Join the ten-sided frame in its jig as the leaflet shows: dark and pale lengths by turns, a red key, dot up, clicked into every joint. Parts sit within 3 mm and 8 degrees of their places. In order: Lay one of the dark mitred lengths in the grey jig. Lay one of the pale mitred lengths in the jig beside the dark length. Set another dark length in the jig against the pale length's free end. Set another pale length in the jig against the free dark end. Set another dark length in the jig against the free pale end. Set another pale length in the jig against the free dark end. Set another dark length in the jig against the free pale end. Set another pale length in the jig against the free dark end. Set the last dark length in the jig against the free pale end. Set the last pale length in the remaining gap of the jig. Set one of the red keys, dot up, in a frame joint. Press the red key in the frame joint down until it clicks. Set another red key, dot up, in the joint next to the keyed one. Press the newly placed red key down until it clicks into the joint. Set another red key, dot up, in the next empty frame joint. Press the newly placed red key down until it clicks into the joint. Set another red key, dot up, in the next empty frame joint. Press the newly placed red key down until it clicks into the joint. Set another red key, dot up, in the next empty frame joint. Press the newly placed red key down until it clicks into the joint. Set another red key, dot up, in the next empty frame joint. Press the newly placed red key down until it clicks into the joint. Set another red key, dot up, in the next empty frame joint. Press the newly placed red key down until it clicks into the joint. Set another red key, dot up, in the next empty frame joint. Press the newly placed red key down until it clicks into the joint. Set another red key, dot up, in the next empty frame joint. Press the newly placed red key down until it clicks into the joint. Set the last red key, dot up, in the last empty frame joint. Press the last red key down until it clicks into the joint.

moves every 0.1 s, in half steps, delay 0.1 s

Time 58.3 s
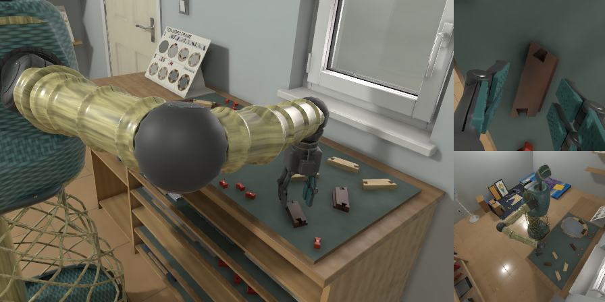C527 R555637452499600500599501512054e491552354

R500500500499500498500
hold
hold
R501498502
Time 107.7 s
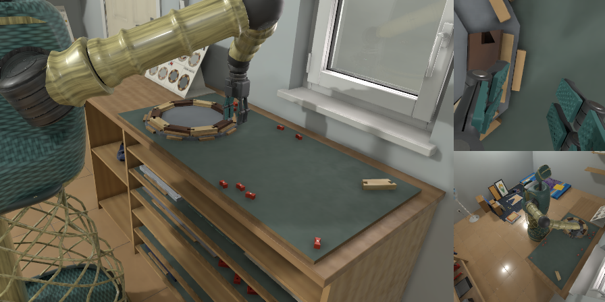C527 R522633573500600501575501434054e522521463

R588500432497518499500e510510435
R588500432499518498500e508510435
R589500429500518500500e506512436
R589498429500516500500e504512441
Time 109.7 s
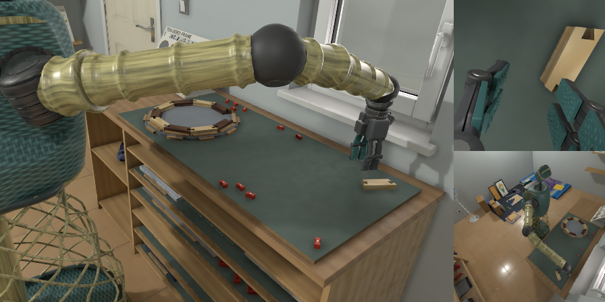C527 R619633499499600500520500402054e528542428

R535520472499514498500e506522511
R517520487499510498500
R506508498
hold
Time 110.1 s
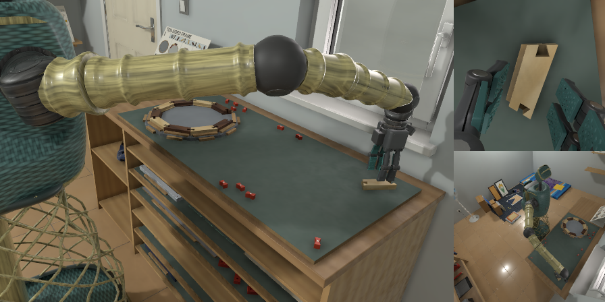C527 R626637493499600500511500401054e529545430

hold
hold
hold
hold
R497498503
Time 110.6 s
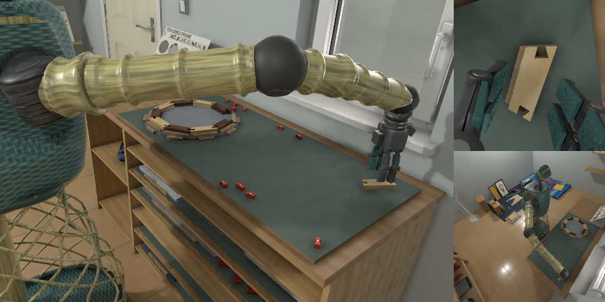C527 R626637493500600500511500401054e529545430

hold
hold
hold
R501514502
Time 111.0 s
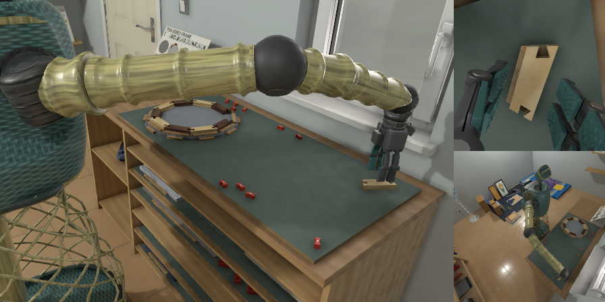C527 R626637493500600500511500401054e529545430

R501528502
R501534502
R501528502
R498516501
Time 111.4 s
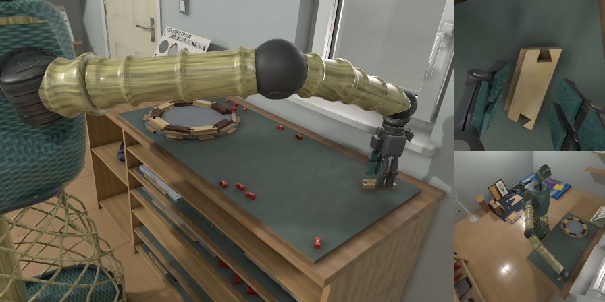C527 R626643494500600500511500401054e530548432

R497504499
R498498501
R498498501500500500460
R499498503500500500460
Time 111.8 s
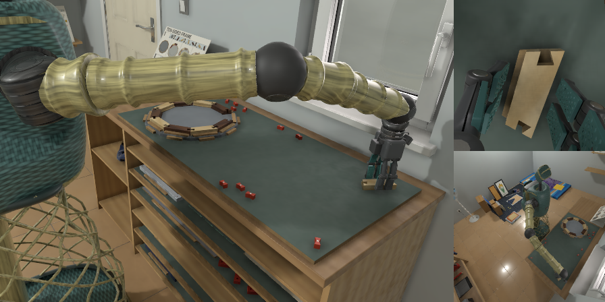C527 R626644494500600500511500401054e530548432

R498498501500500500460
R498498501500500500467
hold
hold
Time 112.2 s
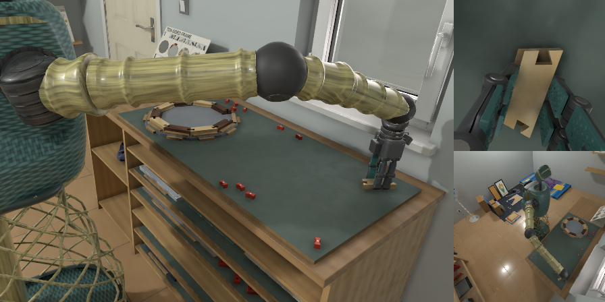C527 R626644494500600500511500401033e530548432

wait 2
R498486501
R497472503500498500500
R491454510500490500500e495480491
R478444521500480500500e493472488
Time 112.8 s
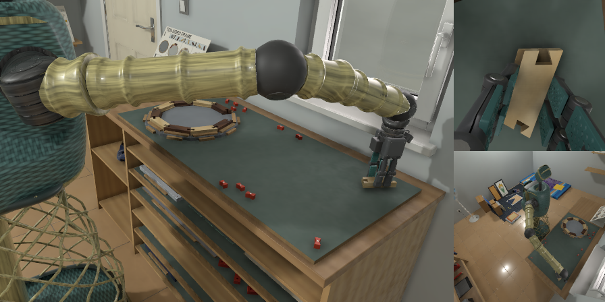C527 R626641494500600500512500401033e529546431

R458448543500474500500e491466488
R438464563498474501500e489466493
R426482572498476501500e491470499
R425494574500476500500e496478506
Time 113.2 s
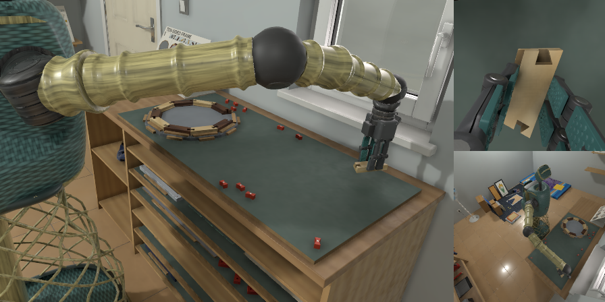C527 R618632502500600500528500404033e528540429

R425498574501474502500e496480512
R425498574501474502500e498482518
R426498576500474500500e499484520
R424500577500474500500e500490523
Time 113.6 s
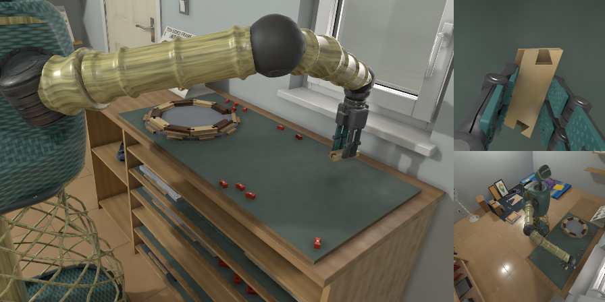C527 R599631520500600500548499412033e527534433

R422500578501476502500
R424500577501476502500
R426498576501474502500e499486537
R425498574500474500500e500492536
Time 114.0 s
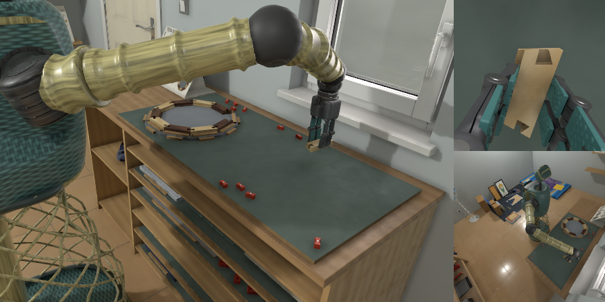C527 R583631537500600500564500423033e527531440

R425498574500474500500e499494539
R425498574501476502500e499494543
R425498574501476502500e498494548
R426498576500474500500e497494550
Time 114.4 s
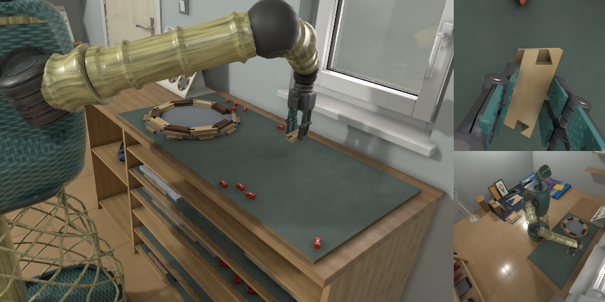C527 R566631553500600499577500437033e526529450

R423500575500474500500
R425500574501476502500
R425498574503476501500e493494556
R423500575502474499500e494502558
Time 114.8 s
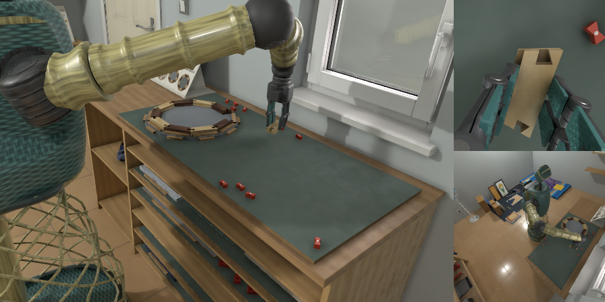C527 R550631569500600500588500453033e525528462

R425500574500474500500e492502560
R425498574500474500500e490502565
R425498574500476500500e486500565
R425500574500476500500e484504568
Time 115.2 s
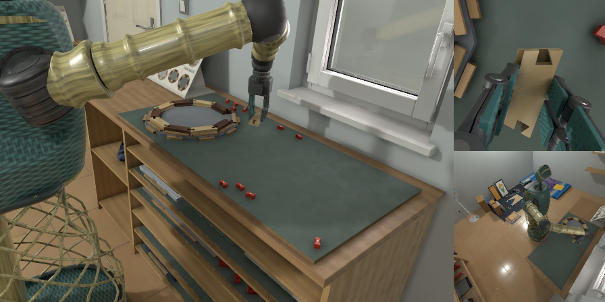C527 R534631585500600499596500471033e523528477

R427500574501474502500e482504568
R427500574501474502500e482506566
R433504567502476499500e482510562
R443508555502476499500e485512552
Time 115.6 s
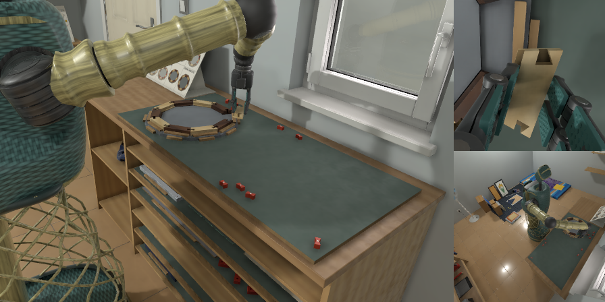C527 R520631600500600499599500487033e520529488

R464516535500478500500
R483520517500482500500
R496516506503490501500
hold
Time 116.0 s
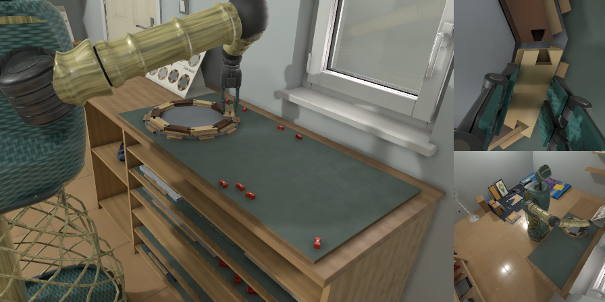C527 R511635608500600500600500505033e517532497

R499498498500500500500
hold
R500502500
R502510499
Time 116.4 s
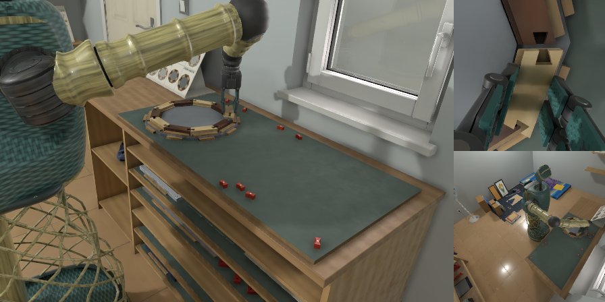C527 R511635608500600500600500505033e517532497

R502518499500498500500
R498518501
R492514501
R492510501
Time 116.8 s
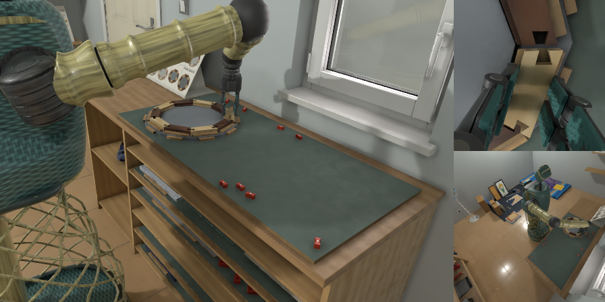C527 R511639608500600500600500506033e517534498

R496510500
R500510500e504514500
R502510499e504514500
R501506502
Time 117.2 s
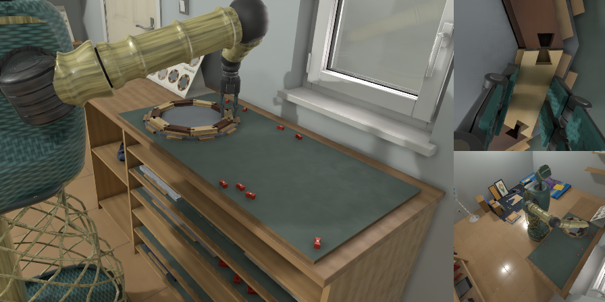C527 R510641608500600500600500506033e518536498

hold
hold
hold
R500502500500500500521
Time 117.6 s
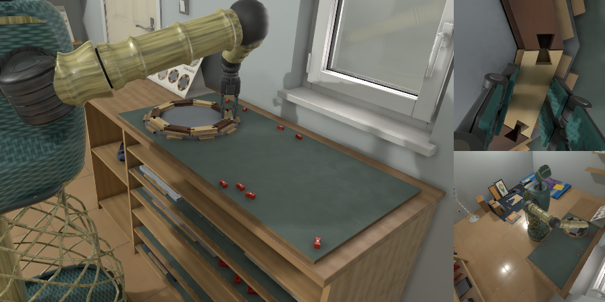C527 R510641608500600500600500506033e518536498

hold
hold
hold
R500496500
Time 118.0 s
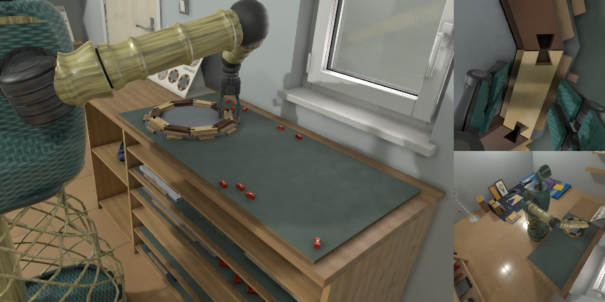C527 R510642608500600500600500506054e518536498

R500486500
R499476503500502500476
R499464520500504500500
R498460541500508500500
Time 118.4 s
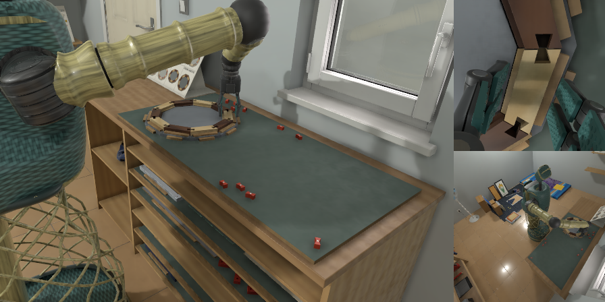C527 R510638609500600500600500505043e517533499

R497472567500510500500e476504551
R500488581500510500500e472522570
R498500588500510500500e466528576
R499500590499510498500e462530576
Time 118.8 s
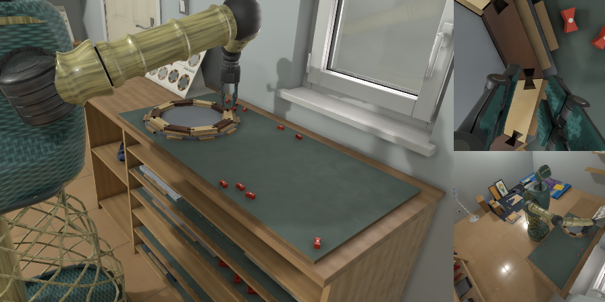C527 R510633624499600500600501498030e511536513

R496500589501510497500
R498500588502512499500
R497500591502510499500
R497502591501510497500e443546583
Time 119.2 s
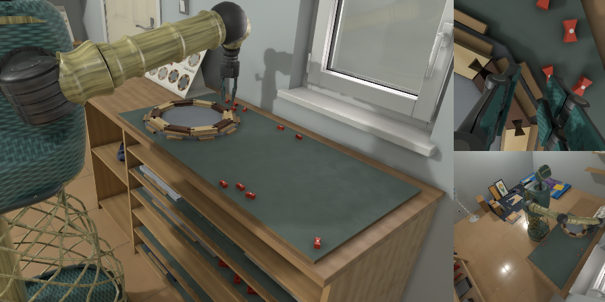C527 R510633641499600499600501491030e503542526

R496508589501510497500
R498516582502510499500
R500524558501510497500
R499526532501508497500
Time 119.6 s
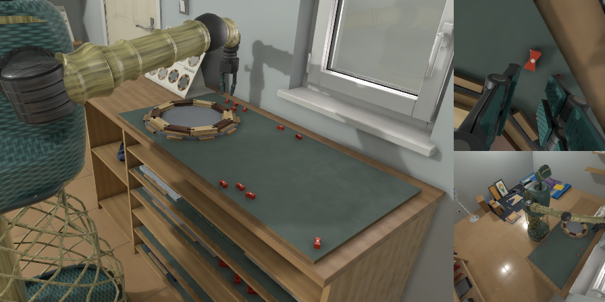C527 R509635661499600499598501482030e487556547

R500518513
hold
hold
hold
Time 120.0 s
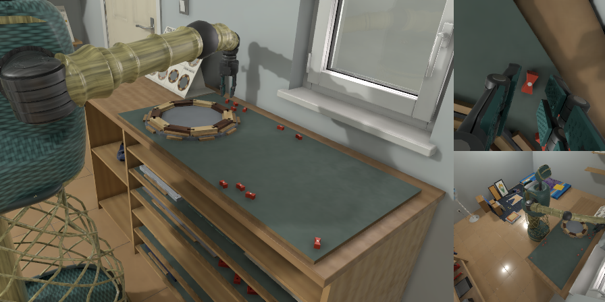C527 R509638664500600500598500480030e485558548

hold
hold
R502500499
R503500497
hold
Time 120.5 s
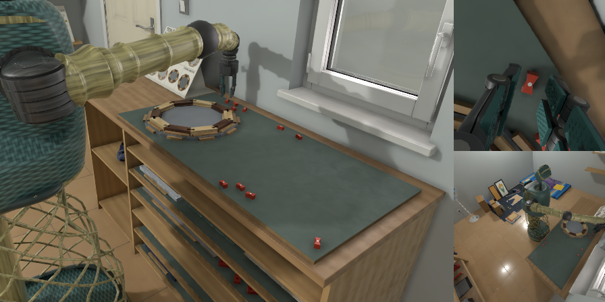C527 R510638664500600500598500480030e485558548

hold
R500500500
R500502500500500500496
R498516501
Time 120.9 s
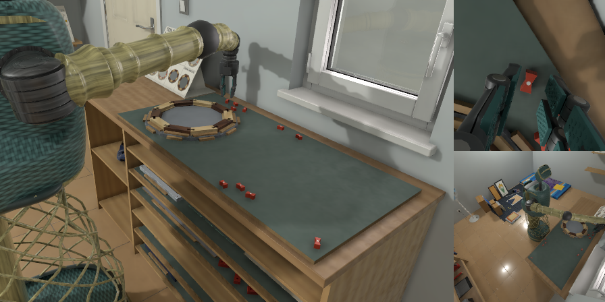C527 R510639664500600500598500480028e485558548

R498528501
R498530501
R498522501
R498510501
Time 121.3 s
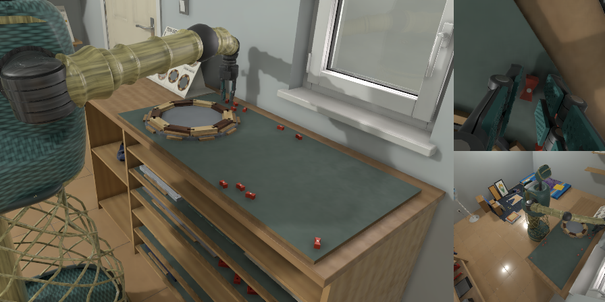C527 R510645664500600500598500480026e485561549

R498504501
hold
R500500500500500500474
hold
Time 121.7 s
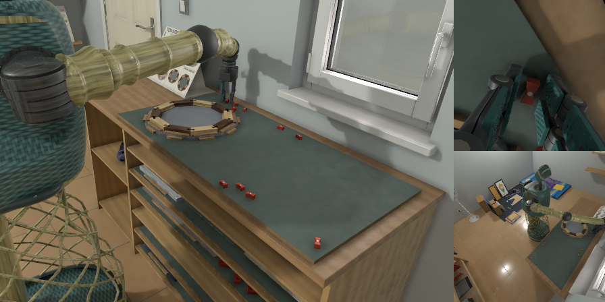C527 R509645664500600500598500480023e485561549

hold
hold
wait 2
R497488499
R499474496500498500500e507486495
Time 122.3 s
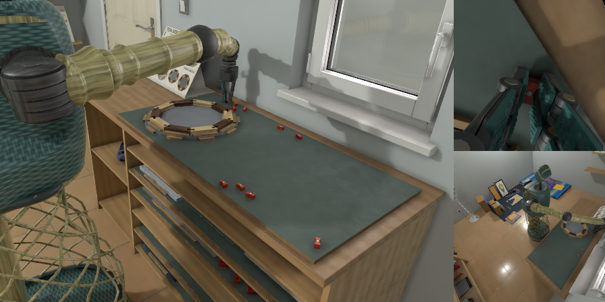C527 R509645664500600500598500480014e485561549

R500456487500490500500e520472478
R502446470500480500500
R503454444500474500500
R501470421499472503500
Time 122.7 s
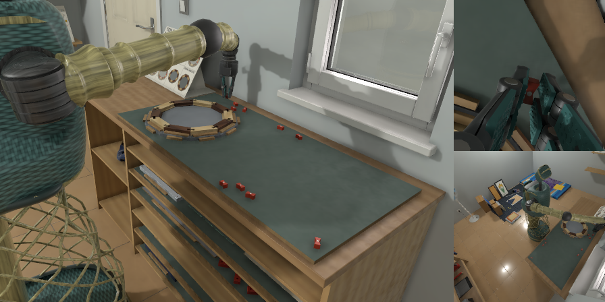C527 R509636659501600500599499490014e492551541

R501486410499474503500e568452413
R502496408499474503500e564462413
R500500406498474501500e557468413
R500500408498474501500
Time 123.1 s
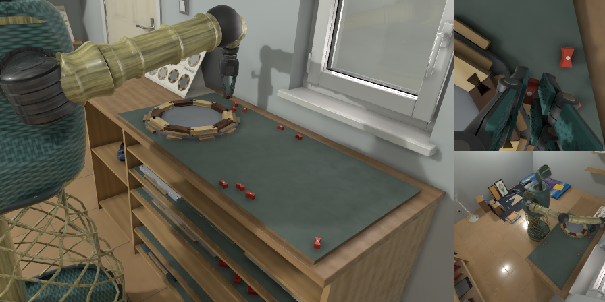C527 R510633640501600501599499510014e506541522

R501502410498472501500
R503504420499474503500
R501512444499478503500
R502518470498480501500e516510475
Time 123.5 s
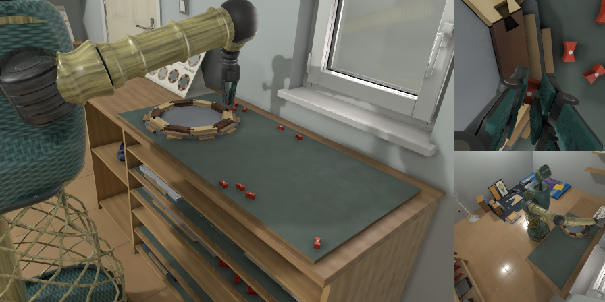C527 R510633622500600501596500529014e514536508

R500514489e509514490
Re502506499
hold
hold
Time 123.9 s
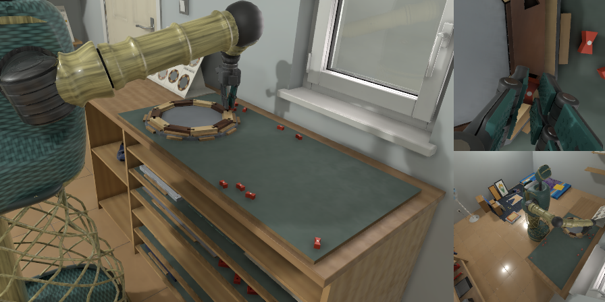C527 R510635620500600500593500535014e515538506

R500500500
R498500501500498500500
R498502501
R500508500500500500500
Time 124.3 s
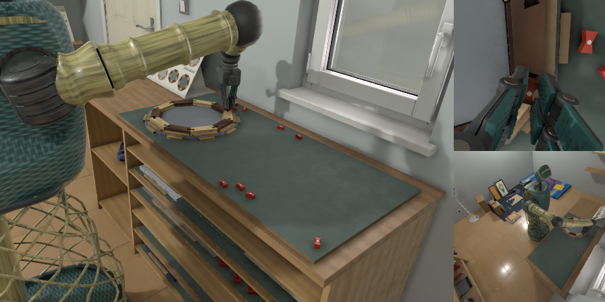C527 R510635620500600500593500536014e515538506

R500512500500502500500
R500512500
R500510500
R500510500
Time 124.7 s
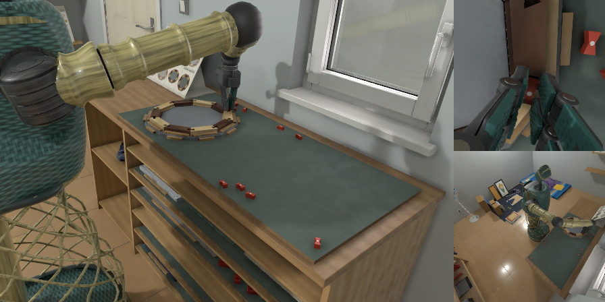C527 R510638620500600500593500535014e515539507

R500508500
hold
hold
hold
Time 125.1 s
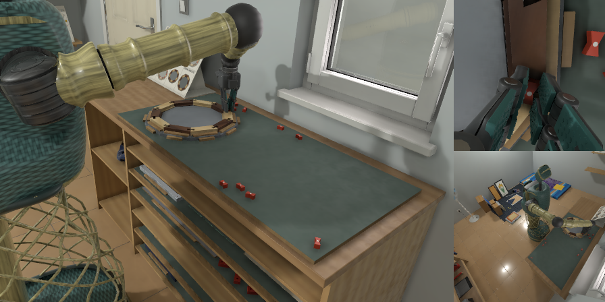C527 R510639620500600500593500536014e515540507

R500500500500500500510
R500500500500500500508
hold
hold
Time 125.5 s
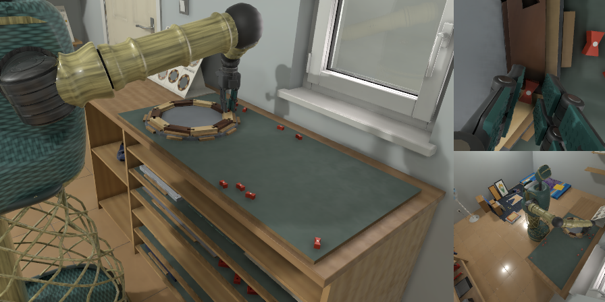C527 R510639620500600500593500536022e515540507

R500496500
R500490500
R498488501500500500478
R497492499
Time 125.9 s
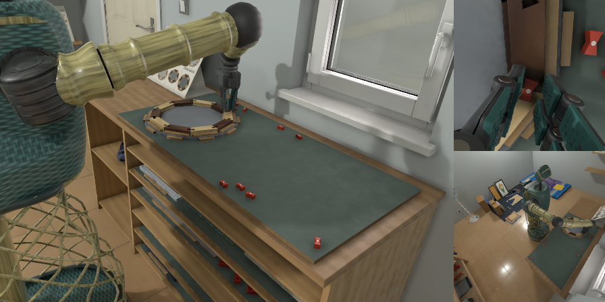C527 R510638620500600500593500536010e514539507

hold
R500500500
R500504500
R500508500
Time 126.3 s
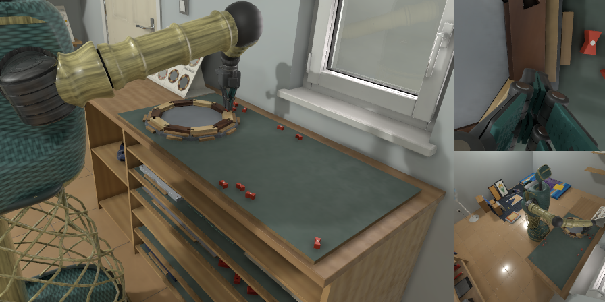C527 R510638620500600500593500536000e514538507

R500510500
R500508500
hold
hold
R500510500
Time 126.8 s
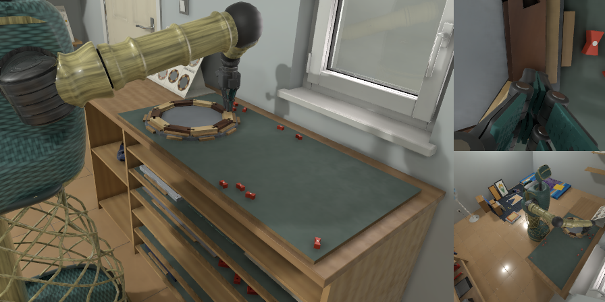C527 R510639620500600500593500536000e514539507

R498516501e503512501
R498522501e503518503
R498526501
hold
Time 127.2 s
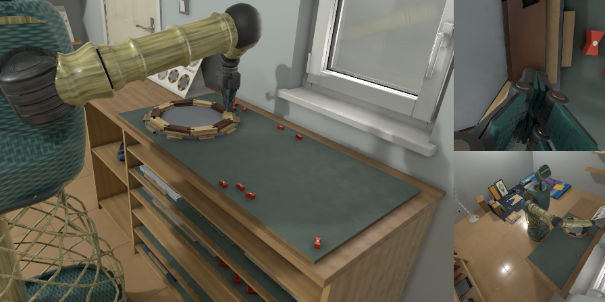C527 R510639620500600500594500535000e515540507

hold
R498512501
R498500501498500501524
R498488501
R500476504
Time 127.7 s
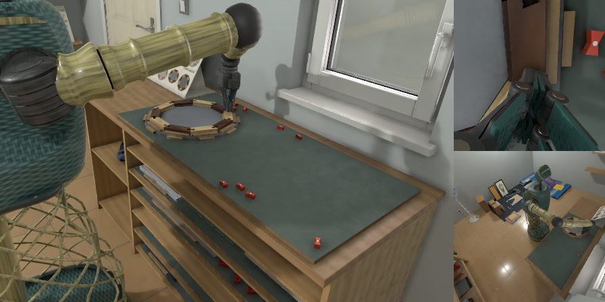C527 R510639620500600499594500535014e514539507

R507470525e492498514
R514474548502502499500e486512533
R519488568500504500500
R521496580500504500500
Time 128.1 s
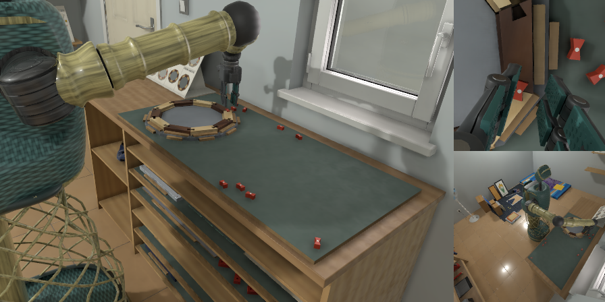C527 R512633627500600500594500535030e511540514

R520500584
R521502586502502499500
R522506583e451552580
R518514579501504497500
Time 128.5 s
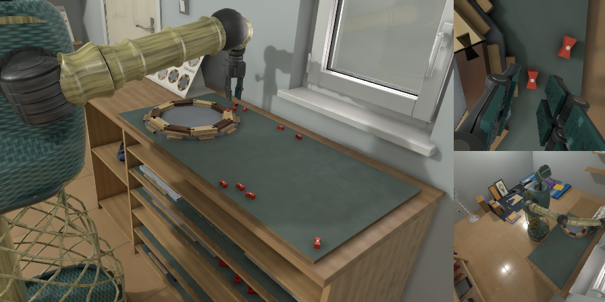C527 R517633645499600500595501533030e501550531

R511524558
R506528534
R505518513
R503506503
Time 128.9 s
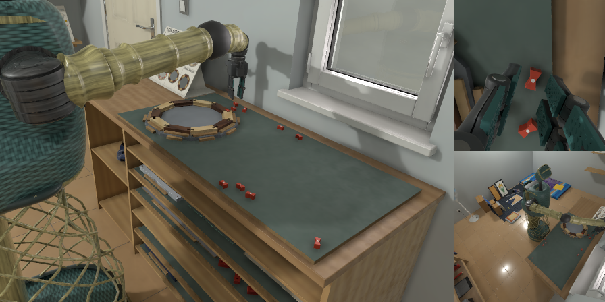C527 R519638656500600499595500531030e493558541

hold
R496500501500500500500
R498500501
hold
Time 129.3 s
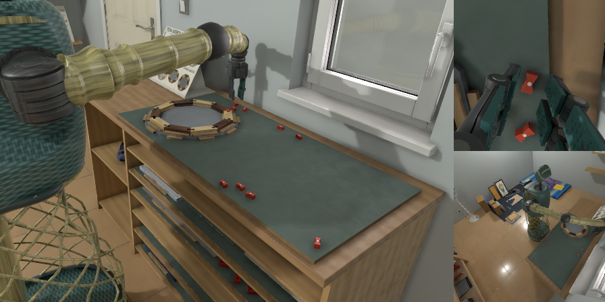C527 R519638656500600500595500531030e493558541

R499502498
R501514497500498500500
R500528500500496500500
R501530502
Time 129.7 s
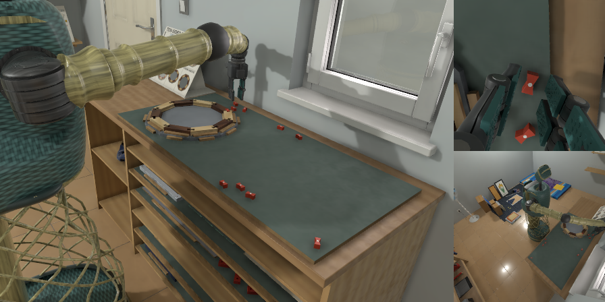C527 R519640656500600500595500532030e493558541

R498522501
R500512500
hold
R500502500
